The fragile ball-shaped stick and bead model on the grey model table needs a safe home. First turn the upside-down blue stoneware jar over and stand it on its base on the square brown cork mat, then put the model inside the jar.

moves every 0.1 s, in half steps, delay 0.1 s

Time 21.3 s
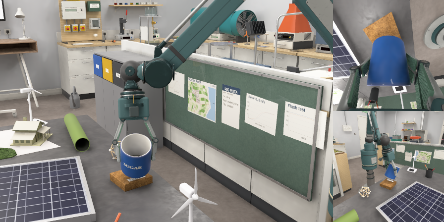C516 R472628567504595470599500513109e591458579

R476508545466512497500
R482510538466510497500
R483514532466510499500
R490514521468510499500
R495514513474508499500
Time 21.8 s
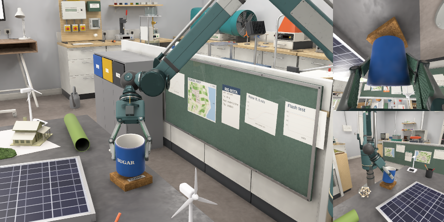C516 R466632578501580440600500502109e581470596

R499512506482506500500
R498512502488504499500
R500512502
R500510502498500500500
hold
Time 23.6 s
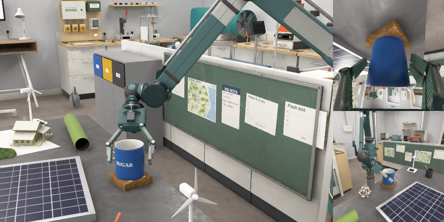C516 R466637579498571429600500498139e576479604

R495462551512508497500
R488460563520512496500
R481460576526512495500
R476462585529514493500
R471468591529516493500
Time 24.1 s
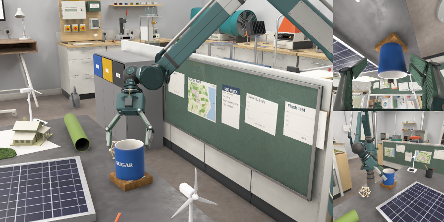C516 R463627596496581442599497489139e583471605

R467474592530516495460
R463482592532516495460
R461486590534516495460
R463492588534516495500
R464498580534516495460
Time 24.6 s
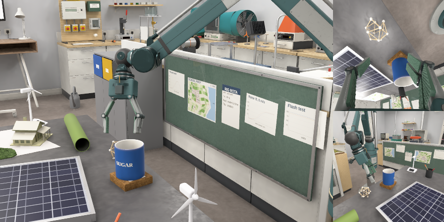C516 R453621621496594466596494474113e585469606

R467504568534516495463
R473510555534516497500
R482512538532514497500
R488514521526512497500
R493512511520508498500
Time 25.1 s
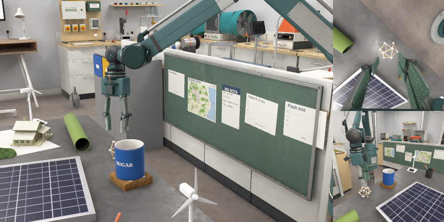C516 R446622637499600491592497460066e582472605

R498508504514506499500
R500506500
R500504500504500500500
hold
R500498498502500500500
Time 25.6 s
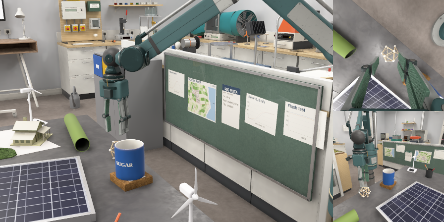C516 R446624638500600499590500457066e580473603

hold
R500500500
hold
hold
hold
R502522500
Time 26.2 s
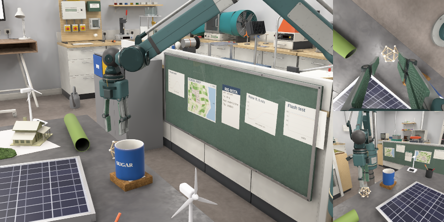C516 R446624638500600500590500457066e580473602

R502542500
R502546500500498500500
R504538500
R500532500
R500524500
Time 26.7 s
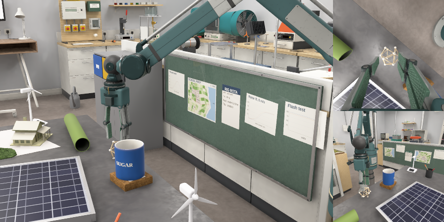C516 R446633638500600500591500458066e577477603

R500512500
R500504500
hold
R500500500500500500481
hold
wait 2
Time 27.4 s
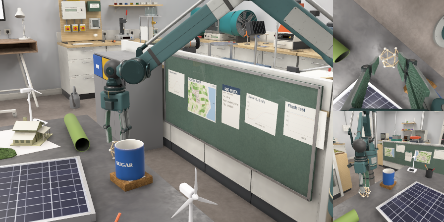C516 R446637638500600500591500458066e576479603

hold
hold
hold
hold
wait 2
R500480498
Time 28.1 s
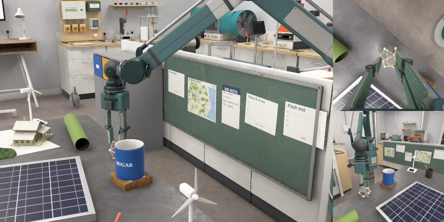C516 R446637638500600500591500458048e576479603

R500460496
R503438492
R505426485
R511412473
R514410460
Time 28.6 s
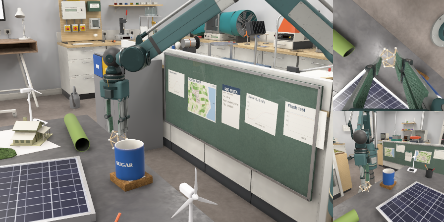C516 R447621635500600500591500458048e581472601

R519414446
R522422434
R524434421
R527446413500500502500
R529458407
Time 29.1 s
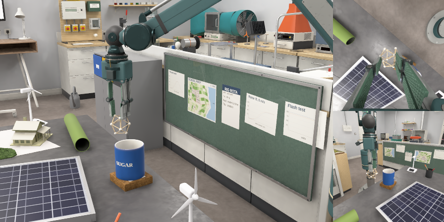C516 R453600618499600501591501458048e593458592

R531466404500500502500
R530480402
R532486402
R529496411498498500500
R526502421498498502500
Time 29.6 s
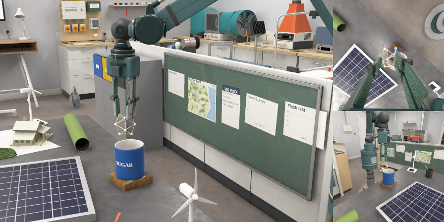C516 R461593592497600502591504458048e604448581

R518506442
R512508461
R506506479
R503504490
hold
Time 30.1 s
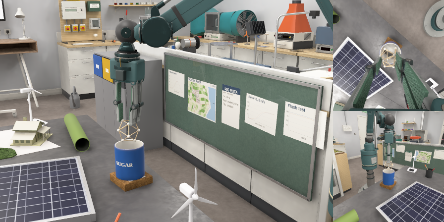C516 R465595579496600502591505458048e608445575

hold
hold
hold
hold
R500522500
R500546500
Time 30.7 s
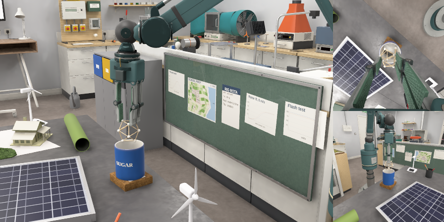C516 R465595579496600501591504458048e608445575

R498560500
R500562500
R500562500
R502560500
R500552500
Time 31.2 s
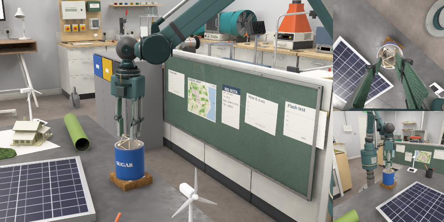C516 R465610579496600501591504458048e601450575

R498544498
R500540500
R500538500
R502530500
R500522500
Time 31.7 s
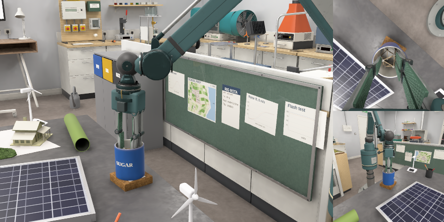C516 R465623579496600501591504458048e594455575

R498516500
R500514500
hold
hold
R500500500
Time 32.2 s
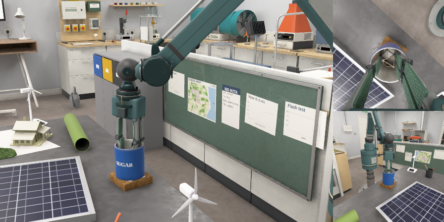C516 R465628579496600501591504458048e592457576

hold
R500500500502500500503
hold
R500498500
R500484500
R500466500
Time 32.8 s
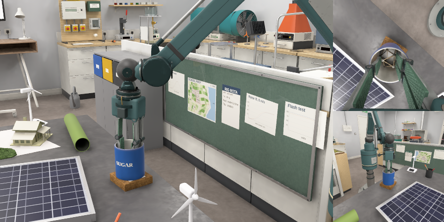C516 R465628579496600502591504458050e592458575

R500446500
R500432500500500500540
R500416500500500500540
R500402500498500502540
R500404500498500502540
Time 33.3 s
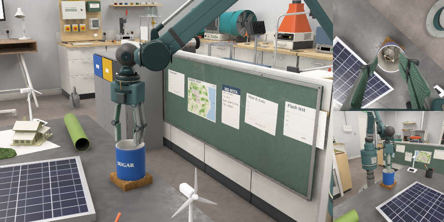C516 R465612579497600502591504458084e600451575

R502414500500500500540
R500436500500500500540
R500456500500500502540
R498478500500500502540
R498494500500500500540
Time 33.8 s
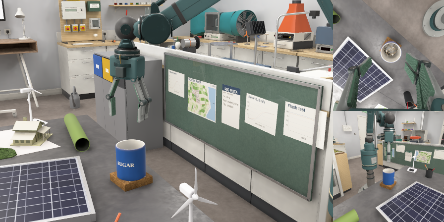C516 R465591579496600502591504458124e610444575

hold
hold
hold
hold
hold
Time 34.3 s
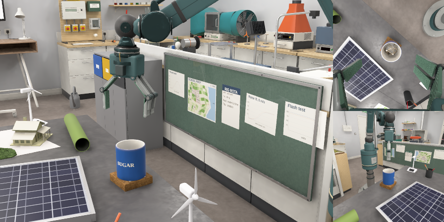C516 R465590579496600502591504458164e610444575

hold
hold
hold
hold
hold
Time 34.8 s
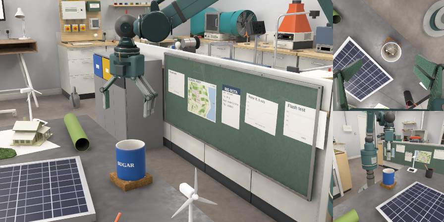C516 R465590579496600502591504458164e610444575

hold
hold
hold
hold
hold
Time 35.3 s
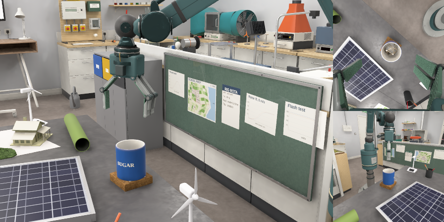C516 R465590579496600502591504458164e610444575

done
